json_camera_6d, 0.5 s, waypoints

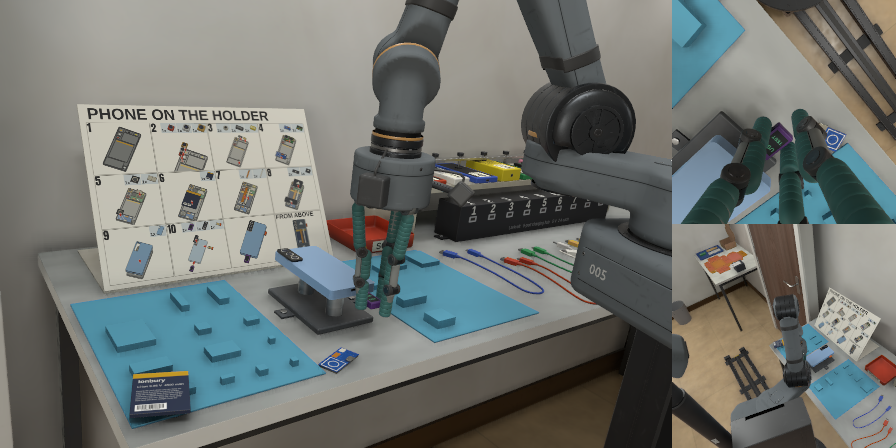R 54 101 771, -10 95 30, 56 30 -77, 24. Base. Camera 390, 10 -95 -30
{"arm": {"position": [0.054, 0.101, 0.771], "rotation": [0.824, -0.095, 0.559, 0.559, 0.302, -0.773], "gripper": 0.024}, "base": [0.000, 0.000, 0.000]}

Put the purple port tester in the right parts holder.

{"arm": {"position": [0.071, 0.077, 0.789], "rotation": [0.823, -0.094, 0.560, 0.561, 0.296, -0.773], "gripper": 0.022}, "base": [0.000, 0.000, -0.001]}
